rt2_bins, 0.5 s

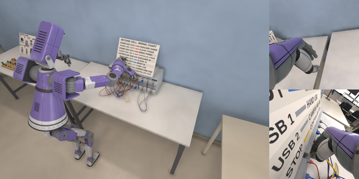R 612 -372 126, 11 -1 -99, -7 -100 0, 6, tips 12 35 124, 19 55 125, 7 57 124, -10 43 56. L 473 309 193, 7 -6 -100, -78 -62 -2, 25, tips 15 -27 125, 23 -67 126, 6 -67 125, -10 -40 66. Base. Camera -441 -940 1113, 64 33 -69, 44 -90 -3

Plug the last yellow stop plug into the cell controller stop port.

0 135 130 129 128 128 128 255 129 130 127 128 127 128 128 128 128 128 128 128 128 128 128 128 128 128 188 128 128 128 128 128 128 128 128 128 128 128 128 128 128 128
